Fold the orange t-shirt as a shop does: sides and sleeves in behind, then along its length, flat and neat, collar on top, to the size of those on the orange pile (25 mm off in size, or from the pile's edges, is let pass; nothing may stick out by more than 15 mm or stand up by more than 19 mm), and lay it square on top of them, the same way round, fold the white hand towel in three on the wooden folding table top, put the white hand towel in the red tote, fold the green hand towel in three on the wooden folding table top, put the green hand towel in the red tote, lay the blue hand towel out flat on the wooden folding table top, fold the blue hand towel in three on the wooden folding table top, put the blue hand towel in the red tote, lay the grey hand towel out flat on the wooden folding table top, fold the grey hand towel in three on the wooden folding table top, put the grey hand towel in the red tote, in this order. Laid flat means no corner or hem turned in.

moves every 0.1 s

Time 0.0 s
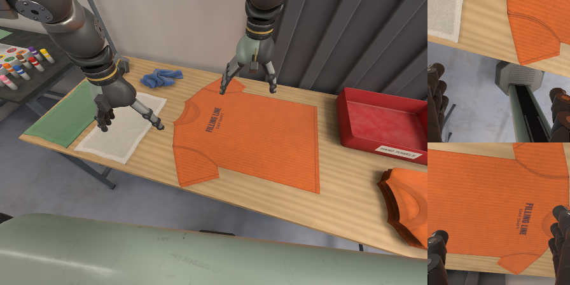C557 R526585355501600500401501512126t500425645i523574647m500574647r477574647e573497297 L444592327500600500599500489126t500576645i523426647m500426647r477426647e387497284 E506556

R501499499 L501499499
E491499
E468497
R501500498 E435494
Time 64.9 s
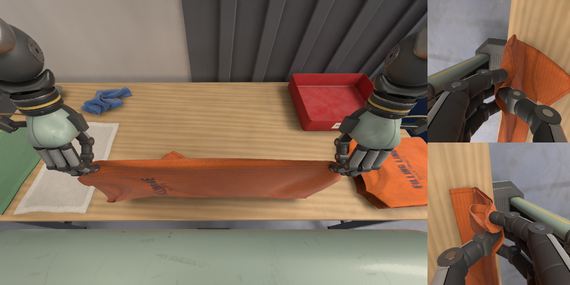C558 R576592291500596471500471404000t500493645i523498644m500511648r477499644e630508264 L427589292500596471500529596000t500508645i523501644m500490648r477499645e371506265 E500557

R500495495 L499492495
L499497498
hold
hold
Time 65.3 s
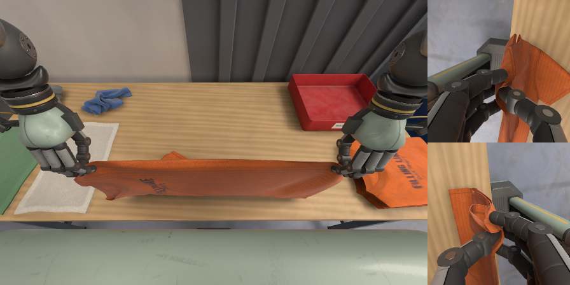C558 R576591290500596471500471404000t500493645i523498644m500511648r477499644e630507263 L427587291500595470500530595000t500508645i523501644m500490648r477499645e371505264 E500557

hold
hold
hold
hold
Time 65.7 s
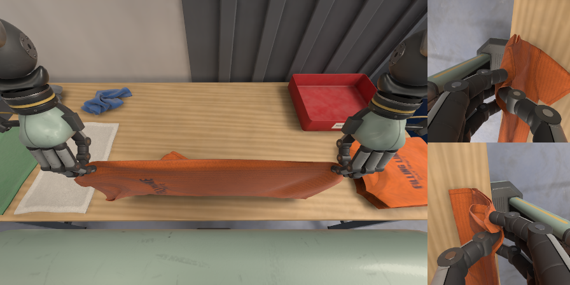C558 R576591290500596471500471404000t500493645i523498644m500511648r477499644e630507262 L427587290500595470500530595000t500508645i523501644m500490648r477499645e371505264 E500557

hold
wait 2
R500502497499500500500 L500505496
R500506495 L500511494
R500508495498500500500 L499514495499500500500
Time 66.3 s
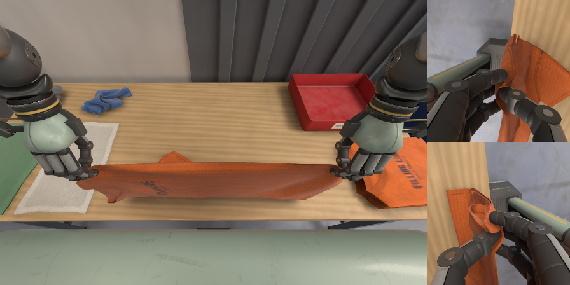C558 R576593289500595470500470405000t500493645i523498644m500511648r477499644e630508263 L427590289500595470500530595000t500508645i523501644m500490648r477499645e370507265 E500557

R501510496498500500500 L499516497498500500500e501504507
R501513500498500500500 L500519499e501504508
R501515503 L500519502
R500515506 L499518505
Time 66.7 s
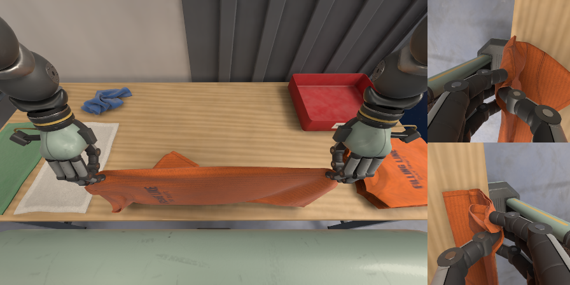C558 R576599290500594467500467406000t500493645i523498644m500511648r477499644e630509266 L426599290500595468500532595000t500508645i523501644m500490648r477499645e370509268 E500557

R500516509 L499517509500500500500
R500516511500500500500 L500516512
R500516513 L500516513499500500500
R500516515500500500500 L500516514
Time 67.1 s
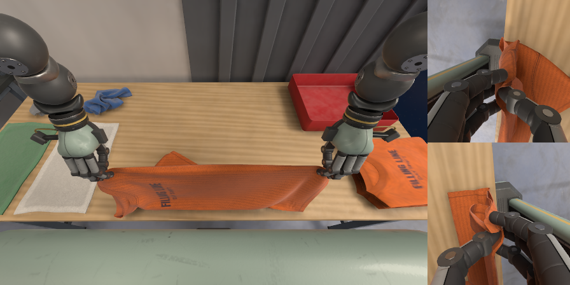C558 R576606295500594466500466406000t500493645i523498644m500511648r477499644e628511272 L426606295500594467500533594000t500508645i523501644m500490648r477499645e373511274 E500557

R501515515499500500500 L500515515
R500515514e490500517 L500514515500500500500
R500515514 L500515515499500500500
R500515515500500500500 L499515515
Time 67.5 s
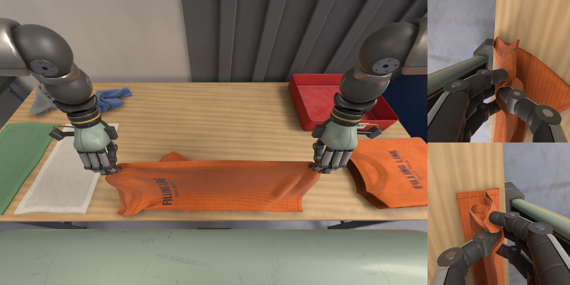C558 R576614302500594465500465406000t500493645i523498644m500511648r477500644e624512279 L426614302499594465500535594000t500508645i523501644m500490648r477499645e376513282 E500557

R500514515499500500500 L500514515499500500500e511501516
R500514515 L500514515
R501514515499500500500 L500514515499500500500
R501515515 L500514515e507512516
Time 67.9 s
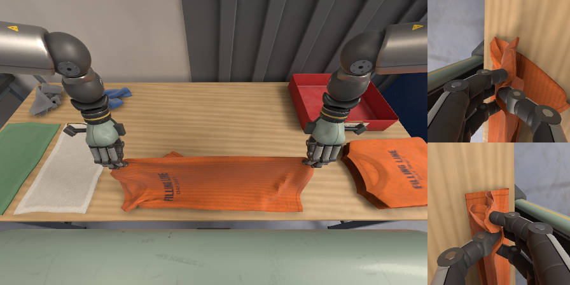C558 R576620309500593463500463407000t500493645i523498644m500511648r477499644e619514287 L426620310499593463500537593000t500508645i523501644m500490648r477499645e381514289 E500557

R500515515e491511517 L499514515e505516515
R500514515499500500500e493516516 L499515515499500500500e507514516
R500514515 L500515515
R500515515499501500500 L500514515
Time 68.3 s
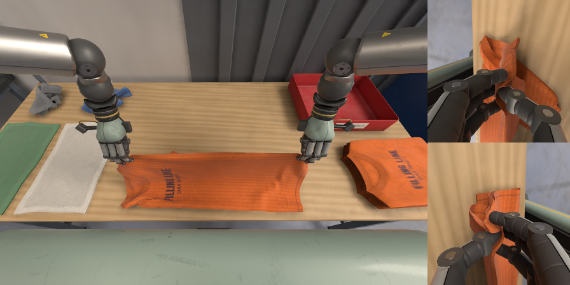C558 R576626315500592461500461408000t500493645i523498644m500511648r477500644e616520293 L426626316500593462501538593000t500508645i523501644m500490648r477499645e384520295 E500557

R500514515 L500513515499499500500
R500514515500500500500 L499514515
R500514515499500500500 L499515515499500500500
R500514514 L500514515
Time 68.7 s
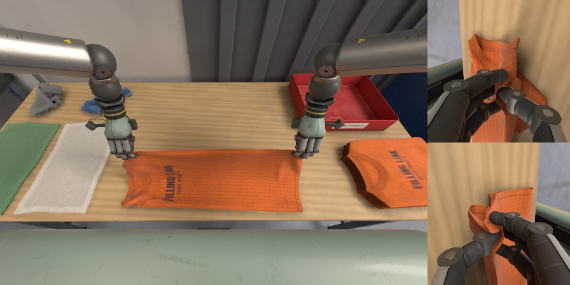C558 R576633322500592460500460408000t500493645i523498644m500511648r477500644e611524300 L426632323500592460500540592000t500508645i523501644m500490648r477499645e389524301 E500557

R500513514 L500513514500500500500e510516513
R501511511500500500500e491515511 L500510511500500500500e506516510
R500508508e494515509 L500508508
R500504504500500500500e496511506 L500504504500500500500
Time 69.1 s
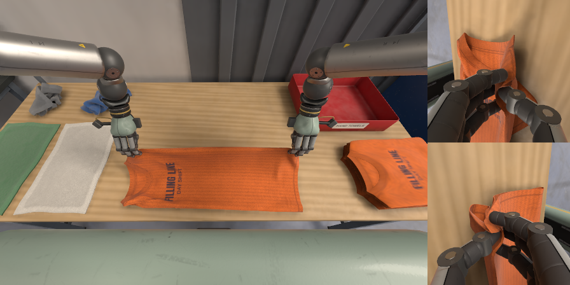C558 R576638328500591459500459409000t500493645i523498644m500511648r477499644e608529304 L427638329500591460500540591000t500508645i523501644m500490648r477499645e392529305 E500557

Re497504503 L500501501
hold
R500499499
hold
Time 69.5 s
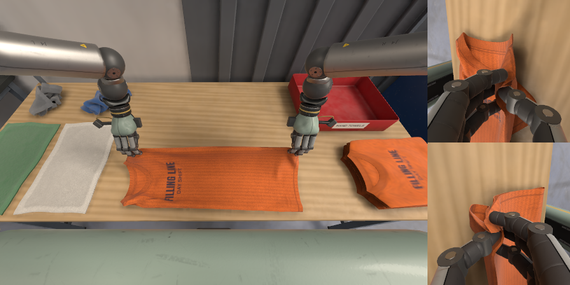C558 R576638328500591459500459409000t500493645i523498644m500511648r477500644e607530304 L427638329500591460500540591000t500508645i523501644m500490648r477499645e393529306 E500557

hold
hold
hold
hold
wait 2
